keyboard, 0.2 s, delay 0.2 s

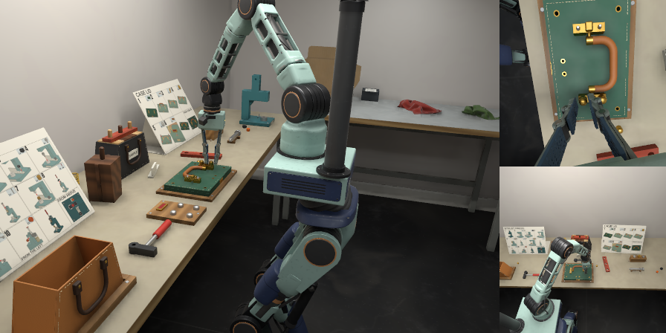R -127 560 1573, 0 100 -1, -100 0 6, 24. Base. Camera 638, 1 35 94, 100 -4 0

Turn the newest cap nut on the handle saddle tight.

> r1 q4
